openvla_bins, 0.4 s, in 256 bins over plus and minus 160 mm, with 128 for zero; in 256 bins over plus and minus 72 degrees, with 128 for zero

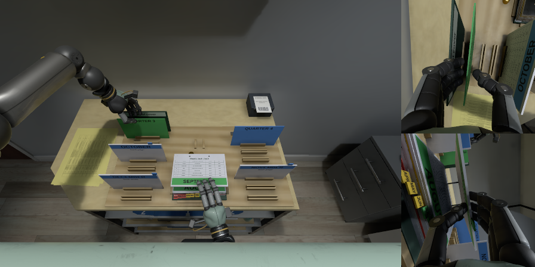R 16 188 698, -29 -83 47, 7 -51 -86, 0, tips 0 -8 144, 23 7 146, 0 7 146, -23 7 146. L -284 -72 806, 30 46 84, 3 87 -49, 17, tips 0 18 145, 23 -16 147, 0 -16 147, -23 -16 146. Base. Head 0 55. Camera 794, 0 -57 -82

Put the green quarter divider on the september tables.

128 131 136 103 135 122 1 128 105 142 128 142 135 128 144 136 128 143 135 129 140 147 128 128 128 4 128 122 128 128 134 128 128 135 128 128 134 128 128 128 128 128 128
